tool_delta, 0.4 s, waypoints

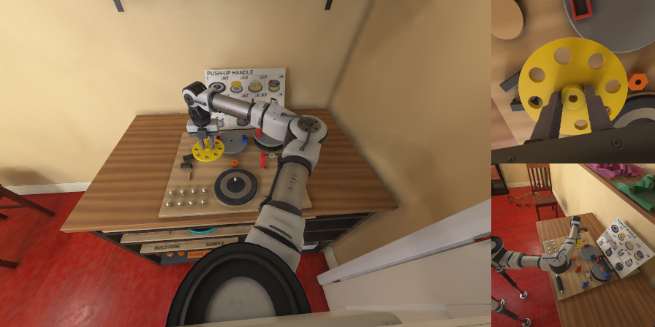R -159 471 513, 0 100 0, 100 0 7, 29. Base. Head -4 49. Camera 575, 0 75 66, 100 0 0

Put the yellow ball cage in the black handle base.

R374591496500499500472 B500500500
